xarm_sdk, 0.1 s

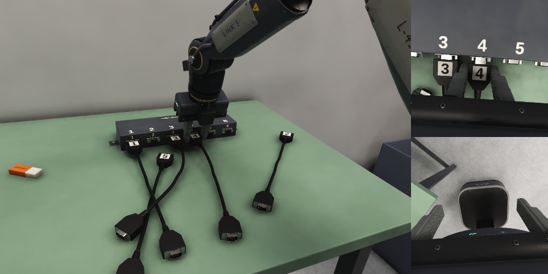R 444 5 222, 0 0 -100, 0 -100 0, 110. L 407 669 29, 26 24 -93, 70 -71 1, 33. Camera -190 401 346, 83 34 -44, 40 -92 5
right.set_servo_cartesian([444.4, 4.9, 222.4, 180.0, 0.1, 0.0])
right.set_gripper_position(850)
left.set_servo_cartesian([407.0, 669.3, 29.2, 179.3, -20.8, 44.8])
left.set_gripper_position(253)

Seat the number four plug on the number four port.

right.set_servo_cartesian([445.0, 4.9, 222.1, 180.0, 0.1, 0.0])
left.set_servo_cartesian([414.8, 676.0, 30.3, 179.4, -21.9, 44.7])
left.set_gripper_position(168)
